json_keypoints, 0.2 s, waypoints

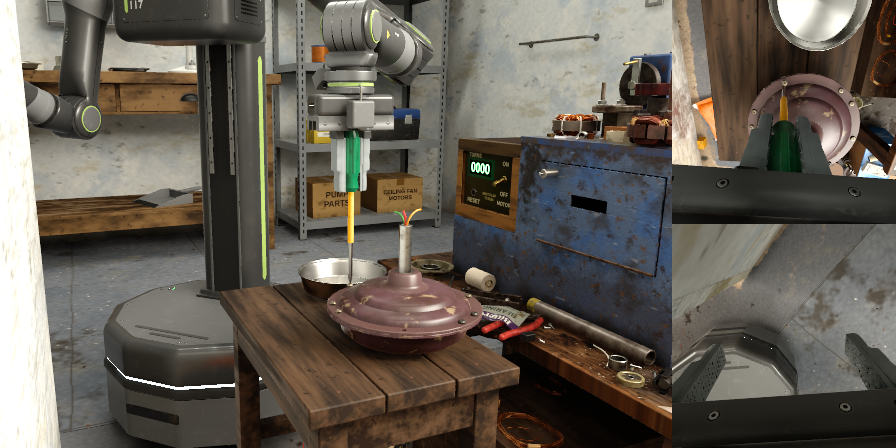R 424 -234 624, 0 0 -100, 0 -100 0, 110. L 429 521 659, 0 0 -100, -69 73 0, 20. Camera 1217 816 778, -91 -36 -21, -37 93 0
{"right": {"points": [424.6, -234.1, 744.0, 424.4, -169.4, 623.9, 424.4, -299.4, 624.2]}, "left": {"points": [429.3, 520.1, 778.9, 415.6, 535.2, 658.9, 443.3, 505.9, 658.8]}}

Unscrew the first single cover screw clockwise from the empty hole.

{"right": {"points": [424.0, -233.8, 744.1, 423.9, -168.9, 624.0, 423.9, -298.9, 624.2]}, "left": {"points": [428.8, 520.1, 779.2, 426.6, 530.1, 659.2, 431.5, 510.3, 659.2]}}
